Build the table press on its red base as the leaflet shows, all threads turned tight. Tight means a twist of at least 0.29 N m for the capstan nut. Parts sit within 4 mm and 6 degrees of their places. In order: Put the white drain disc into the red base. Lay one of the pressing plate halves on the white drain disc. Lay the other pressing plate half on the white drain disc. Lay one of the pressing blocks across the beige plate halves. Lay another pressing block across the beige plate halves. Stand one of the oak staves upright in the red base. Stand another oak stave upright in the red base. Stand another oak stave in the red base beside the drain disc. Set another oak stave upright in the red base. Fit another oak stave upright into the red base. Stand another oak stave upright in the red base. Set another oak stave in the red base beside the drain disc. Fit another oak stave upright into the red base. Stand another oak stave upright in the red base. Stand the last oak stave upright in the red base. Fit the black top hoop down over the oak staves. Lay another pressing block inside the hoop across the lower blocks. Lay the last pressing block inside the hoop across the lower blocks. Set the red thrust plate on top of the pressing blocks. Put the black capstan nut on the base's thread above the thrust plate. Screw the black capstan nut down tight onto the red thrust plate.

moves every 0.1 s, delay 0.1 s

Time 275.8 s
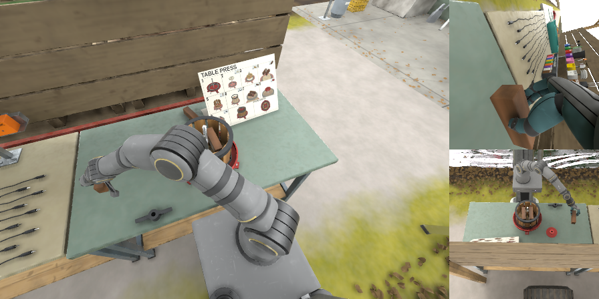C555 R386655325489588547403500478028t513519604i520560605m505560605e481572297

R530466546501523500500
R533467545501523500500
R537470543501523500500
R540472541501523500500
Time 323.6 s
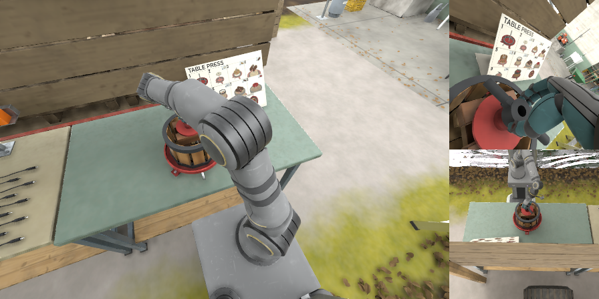C555 R466621372498600501559501581030t511515605i520558605m504557605e505553293

R502501500499523500500
R502501499500523500500t504528492
R502501499500522500500m501489497
R502501500500515500500
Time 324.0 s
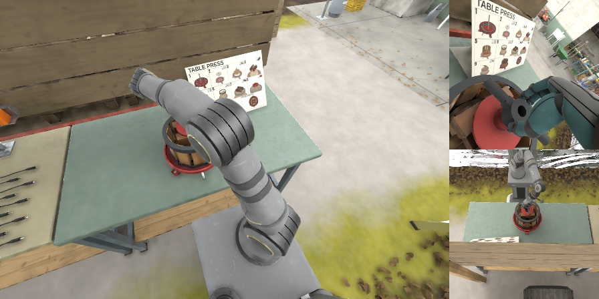C555 R466622372498600501580501560030t511515605i520558605m504557605e499557297

hold
hold
hold
R501498500
R501496500
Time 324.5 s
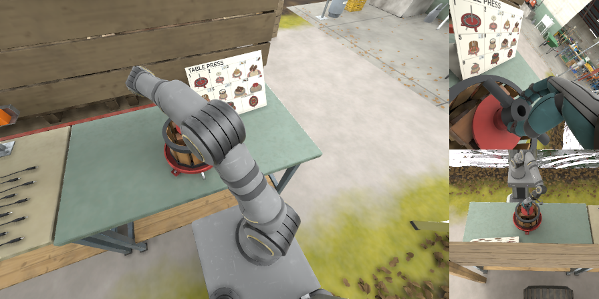C555 R466622372498600501587501549030t512515605i520558605m506558605e497559299

R501495500
hold
R502496500
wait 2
R502497500t503522495i498489497m499491497
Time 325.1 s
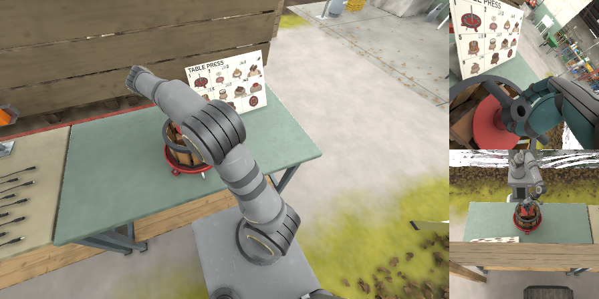C556 R466621372499600501587501549031t512514605i520558605m506558606e497559298

Rt501508499i499496499m500497499
Rt500499500i500501500m500501500
Rt500499500i500501500
Rt500499500i500502500m500502500
Rt500499500i500502500m500503500
Rt500496500i500506500m500507500
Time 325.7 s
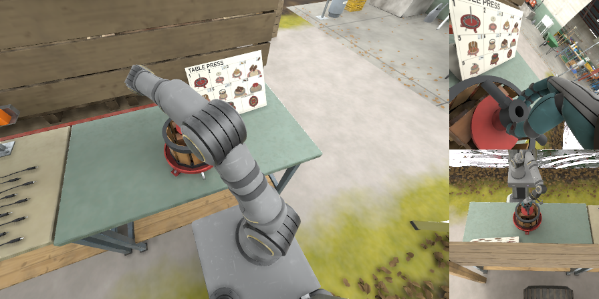C555 R466621372498600501587501549035t512512605i520560605m506559606e497559298

Rt501494500i500508500m500509500
Rt501497500
Rt501500500
R500499501t501502500
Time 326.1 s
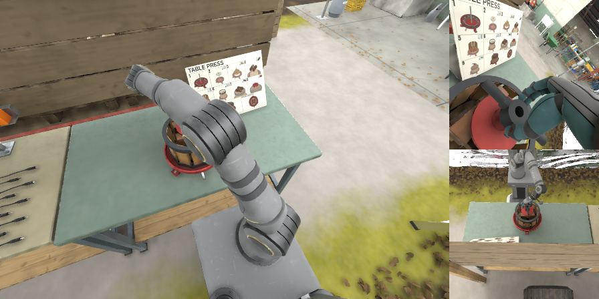C555 R466621372498600501587501549047t512507605i520567605m506568606e497559298

R500494501
R501488501
R501484500t500501500
R501485500m500500499
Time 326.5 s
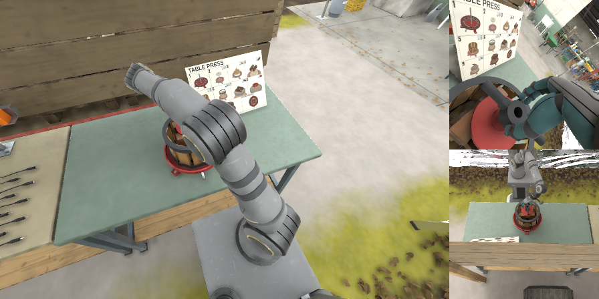C555 R466619372499600501587501549047t513509605i520568605m506569606e497559298

R501490500
hold
hold
hold
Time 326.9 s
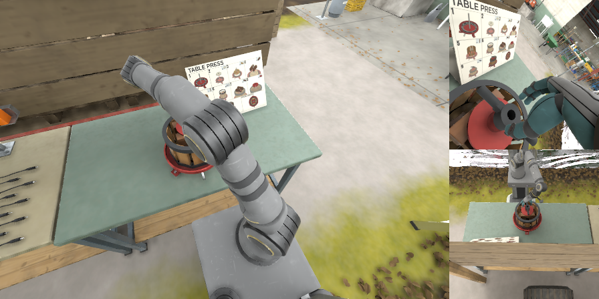C555 R466615372498600501587501549046t513509605i520568605m506569605e498558298

R518501501499500499500t500502500i500497500m500497500
R533503501t500507500i500492500m500492500
R538508501t500511500i500488500m500488500
R529513500t500511500i500488500m500488500
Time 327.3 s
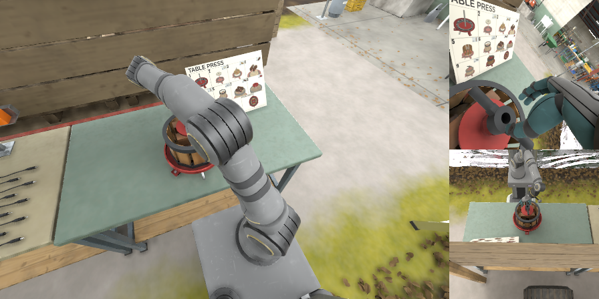C555 R471615372499600500587500549042t513511605i520566605m506566605e500556297

R516516500t500512500i500487500m500488500
R507515499500500499500t500512500i500494500m500493500
R500510490t500505500i500494500m500495500
R495505479t500505499m500496500
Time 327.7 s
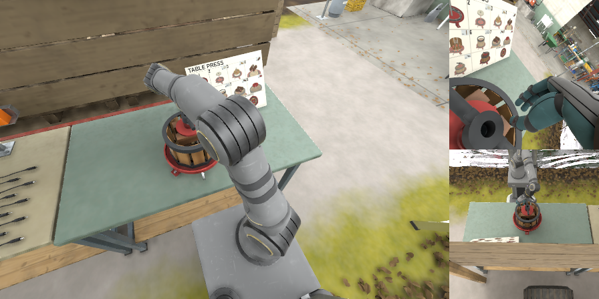C555 R479620372500600500587500549014t513525605i520551606m506552605e504554296

R486501468t501509497i499494498m500495498
R476500465t500502500i499499500m500498500
R463500472
R454501485m500501501
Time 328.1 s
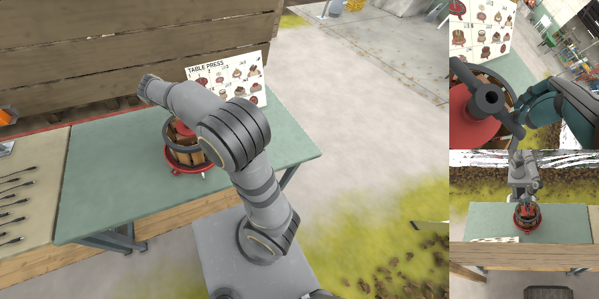C555 R474622362500600501587500549000t514534603i520547605m506547604e504553292

R451501503t499496501
R454501519
R465501535t499497500
R477501545t500499500
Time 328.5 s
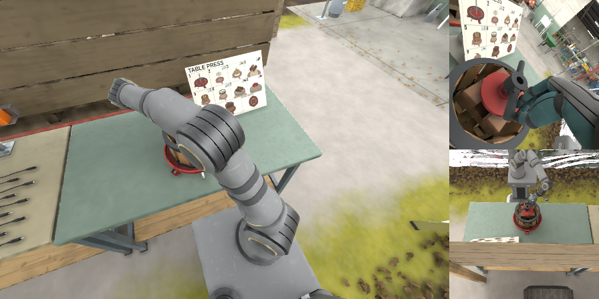C555 R457622361501600500587499549006t512530605i520549606m506548605e494559295

R495501551500500501500t500501500i501500499
R511500550
R529500544
R541500533
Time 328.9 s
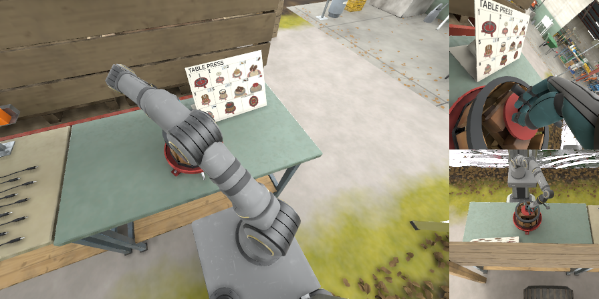C555 R453622377500600499587500549005t512530605i520548605m505547605e487572307

R549500516m500502501
R551499500m500503501
R547499481
R539499467
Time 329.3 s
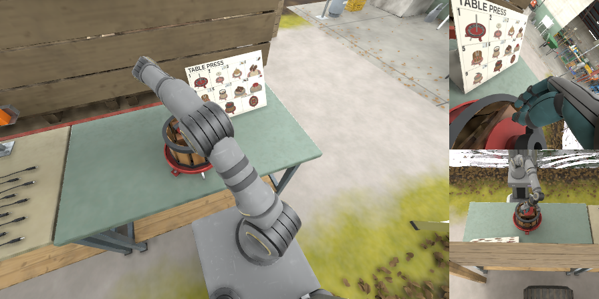C556 R468623385500600500587500549006t512530605i520549605m505548605e494566307

R524500456
R510500451
R492501451m500499500
R477501456
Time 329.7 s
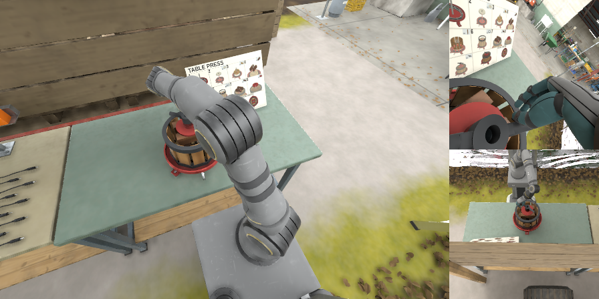C555 R479623371499600501587500549006t513531605i520549605m505550606e503554295

R462501469
R453500483t499498500
R450501501
R453501516
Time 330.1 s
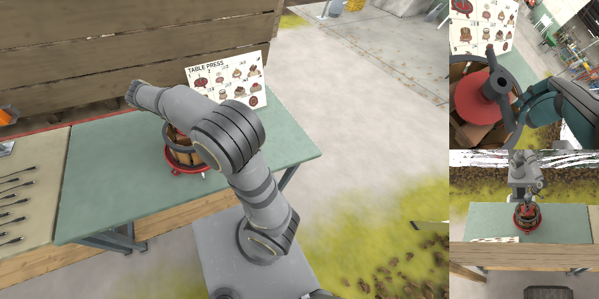C555 R467623358500600500587500549005t512531604i520549605m505549606e501554292

R463501532
R474501543t501499500
R492501550t501500500
R508501551i500500501
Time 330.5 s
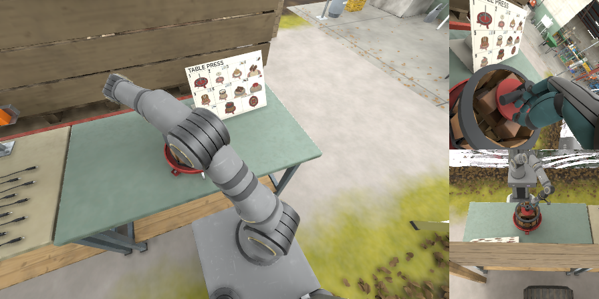C555 R452623367500600500587500549006t512529604i520548605m505549606e489566301

R525500545
R538500536m500501500
R548500519
R549500505m500502500
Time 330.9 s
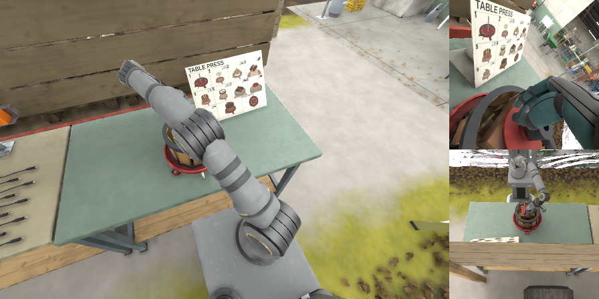C555 R458623383500600500587500549006t513530604i520549606m505547605e489573309

R535499498
R518499498
hold
hold
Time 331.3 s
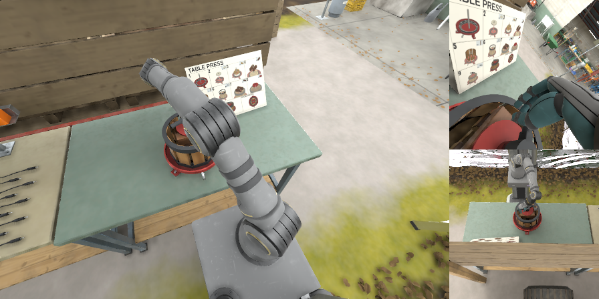C555 R471623385500600500587500549006t513530604i520548606m505549605e495565306

hold
R514500487m500500501
R525500472
R525500457
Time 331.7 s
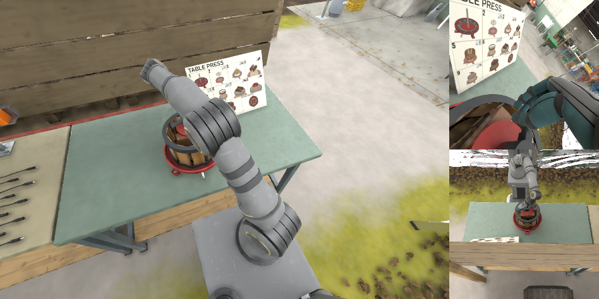C556 R473624383500600500587500549006t513530604i520548606m505549605e497563305

R513499451
R495500451
R480500455m500500499
R465501466t498499500
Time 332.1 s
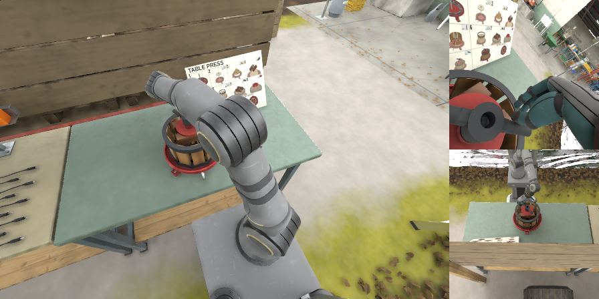C555 R478624367500600501587500549005t514531604i520548606m505549606e504553294

R455501479
R450501498
R452501513
R460501530
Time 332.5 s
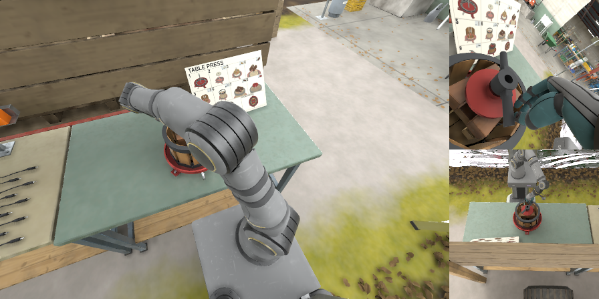C555 R463624358500600500587500549005t512531604i520548606m505549605e499556293

R471501541
R488501549t501500500i500500499
R504501551
R523500547
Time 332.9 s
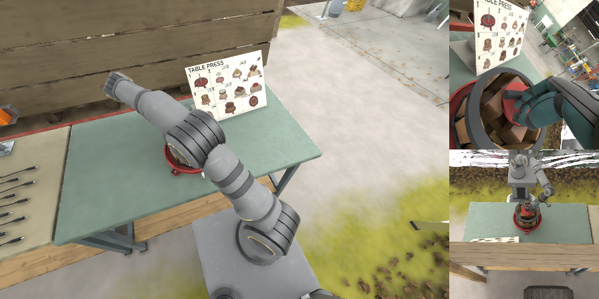C555 R452624371500600499587500549005t512530604i520548605m505548605e488569303

R536500538m500501501
R547499522e523481504
R551500507
R549499488
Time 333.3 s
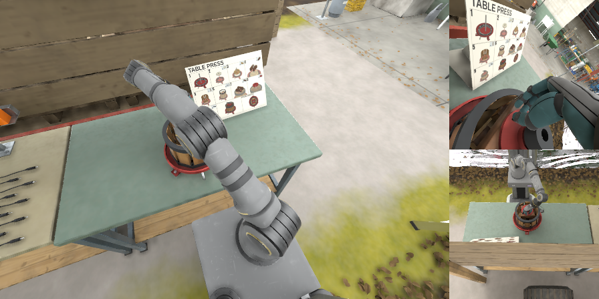C556 R462625385500600500587500549005t513530604i520549605m505548605e491571309

R543500473
R530500460
R517500453m500501500
R498500450
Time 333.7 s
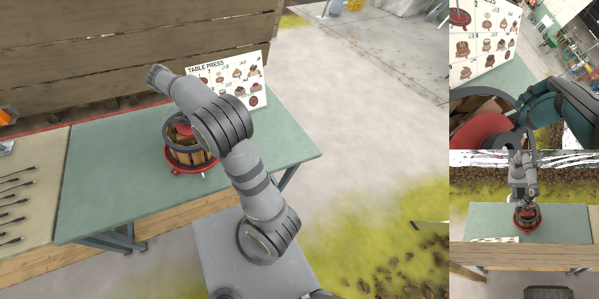C555 R477624377499600501587500549006t513530604i520549605m505549605e501558301

R483500453
R467501463
R457501476t499498501
R451501494t499498501
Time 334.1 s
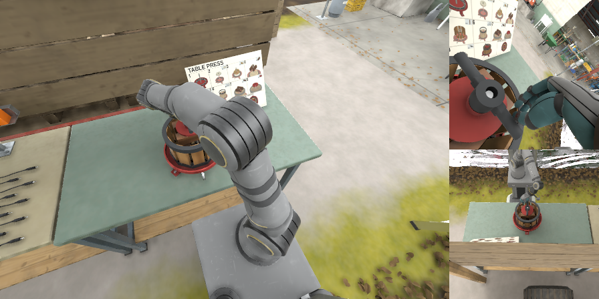C555 R473625361500600501587500549005t513531604i520549605m505549605e504553292

R451501510
R458501527
R469501539
R485501548
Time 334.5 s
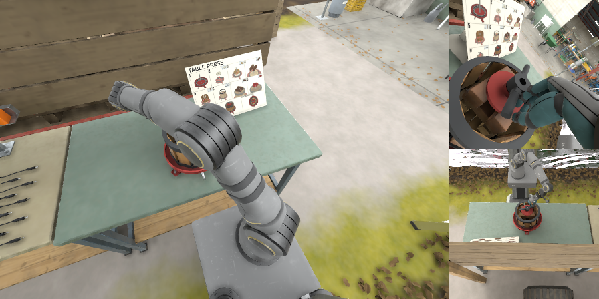C555 R456625362500600500587500549007t512530605i520549605m505549605e493561298

R501501551t501500500i500500501
R519501548i500500501
R534500541
R545499526
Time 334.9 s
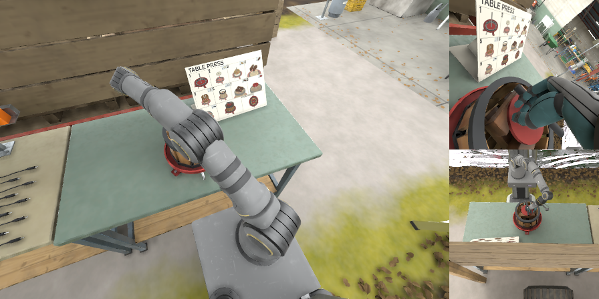C555 R454625379500600499587500549006t513530605i520549606m505547605e488573308

R549500511
R541499498
R528499491
R514500492
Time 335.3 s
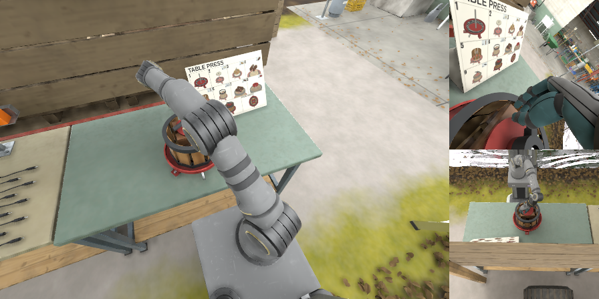C555 R469625385500600500587500549006t513530605i520548606m505548605e495566308

hold
R502500499m501501501
hold
hold
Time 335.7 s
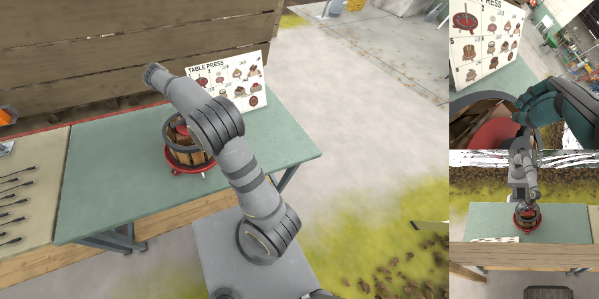C555 R473625383500600500587500549006t513530605i520548606m506549605e497563306

R505499497
R509500493m499500500
R514500487
R516500482
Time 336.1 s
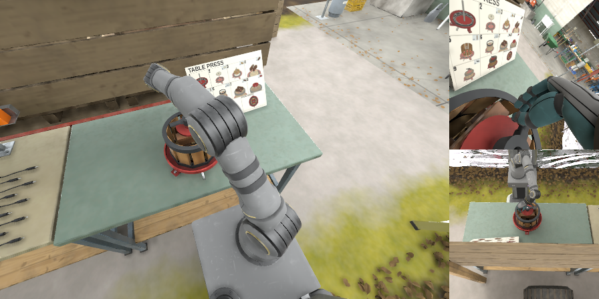C555 R475626381500600500587500549006t513530605i520548606m506549606e498562304

R514499478
R510499476m500499500
R504499480t499500500
R501500485t498500500
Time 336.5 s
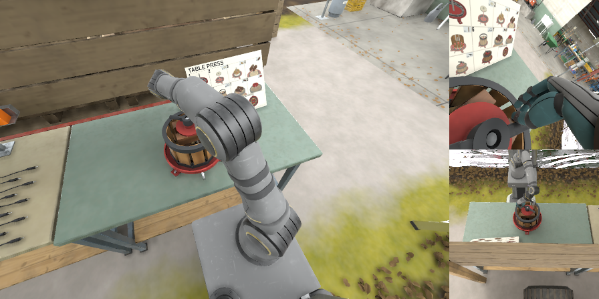C555 R479625373500600500587500549006t514530605i520548606m505549606e503556299

R499500492
hold
hold
hold
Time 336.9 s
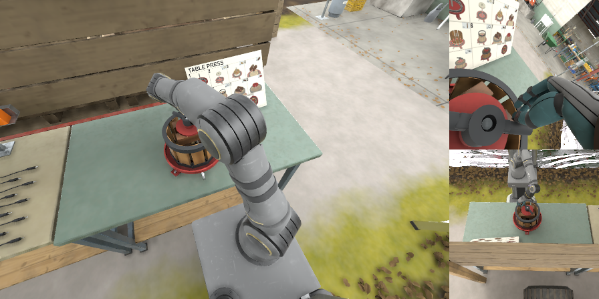C555 R479626370500600500587500549005t513531605i520548606m505548606e504554296

R499500495
R498500490
Rt498498500
R500500495
hold
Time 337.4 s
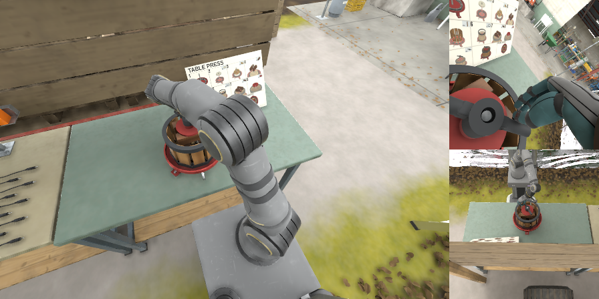C555 R478626368500600500587500549004t513532604i520548606m505548606e504554295

Rt498496500m500500499
hold
R500500499
R498500495t499496501
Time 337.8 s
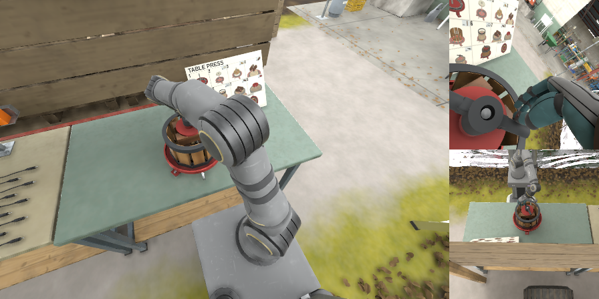C555 R478626367500600500587500549004t512531604i520548606m505548605e504554295

R496500491
R496500491
Rt498494502
hold
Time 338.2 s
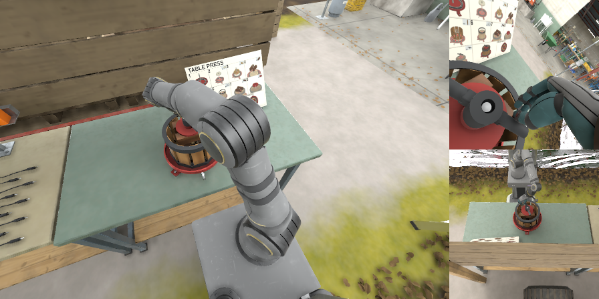C555 R477626365500600500587500549002t514533603i520548606m505548605e505553294

Rt497492502
Rt497491502
R499500498t496490502
R497500496
R495501493t496489502
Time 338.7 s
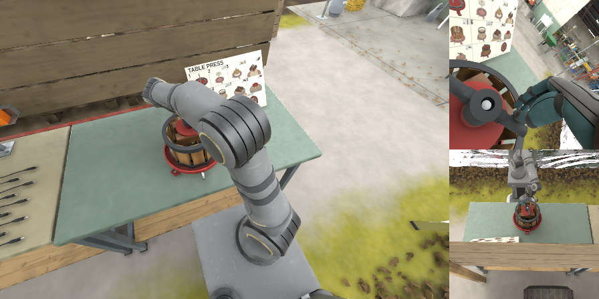C556 R477625365500600500587500549002t514533604i520548606m505548605e505553294

R495501493t496489502
Rt495488502
R497501497t495487502
Rt495486503
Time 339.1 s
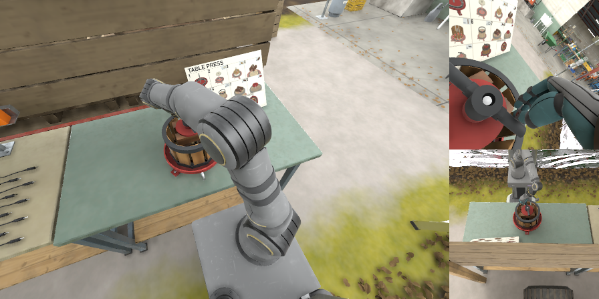C556 R476625363500600500587500549002t514533604i520548606m505548605e505553293

Rt495485503
R498501498
R500501501t495484502
R502500505t495484502
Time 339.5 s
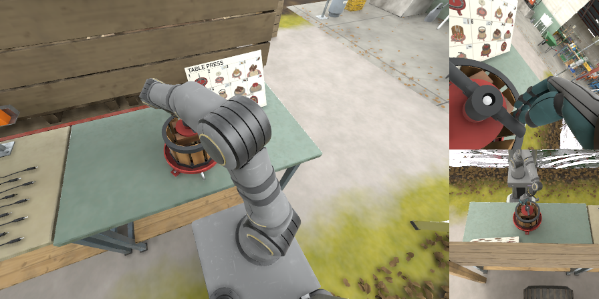C556 R476625363500600500587500549003t513533604i520548606m505548605e505553293

R503497507
R503491508t497487501
R502481506
R500471506t500493500
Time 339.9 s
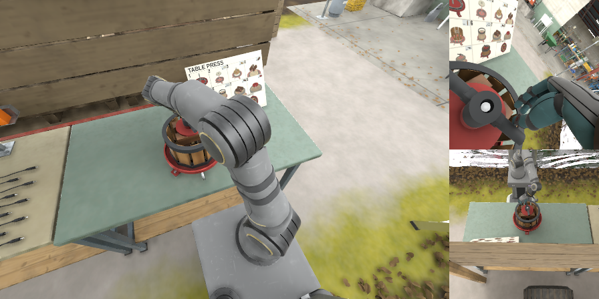C555 R477624366500600500587500549011t509525605i520548606m505548605e505553294

R498460508t502502500
R496454510t504510499
R495457510t504511499
R495466508
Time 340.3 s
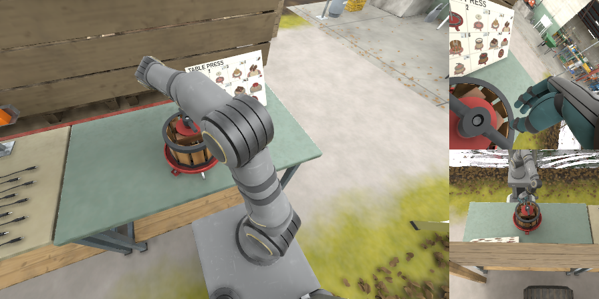C555 R477611369500600500587500549014t510521606i520548606m505548605e506553294

R497480506
R499491503
Rt500501500
hold
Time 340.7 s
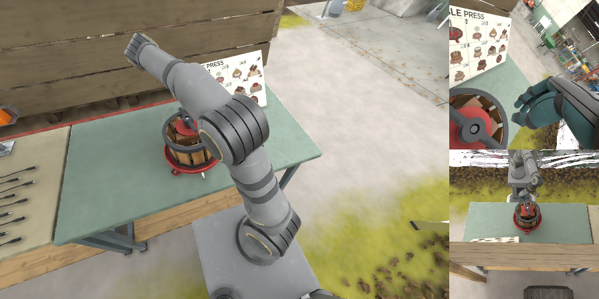C555 R475602371500600500587500549006t513529605i520548606m505548605e505554295

hold
hold
R501499501
R501500501
R501500502
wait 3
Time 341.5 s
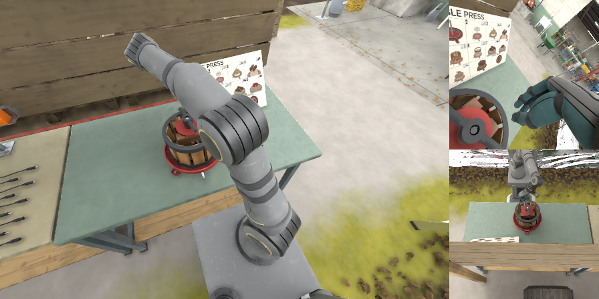C555 R475602371500600500587500549006t513530605i520548606m505548605e504554296

R504497494t500498500i500502500m500503501
R507494488t500492500i500508500m500508501
R510491483t500487500i500513500m500513501
R512490480t500483500i500517500m500517500
R512490479t500482500i500518500m500518500
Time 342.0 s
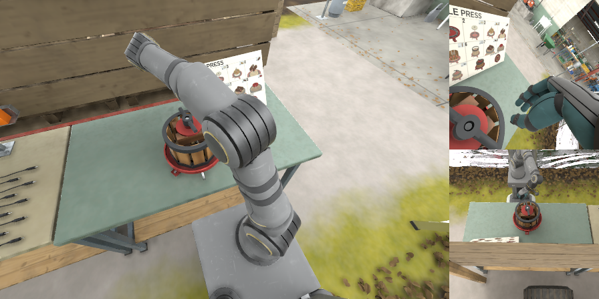C555 R477600367500600500587500549019t513524605i520555606m505555606e507552293

R512490479t500481499i500519499m500518499
R511491482t500481499i500519499m500518499
R509493486t500482498i500514499m500518499
R505496492i500508500
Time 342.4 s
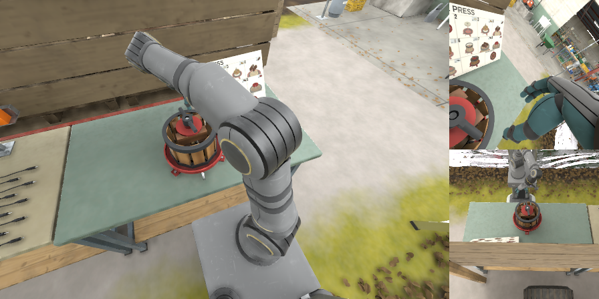C555 R481597360500600500587500549063t513502605i520578605m505577605e513548287

Ri500505500
Ri500504499m500502500
hold
hold
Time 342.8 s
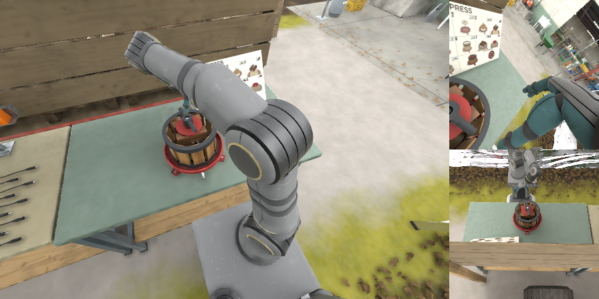C555 R482596358500600500587500549080t513490603i520587605m505589605e515548285

hold
hold
hold
hold
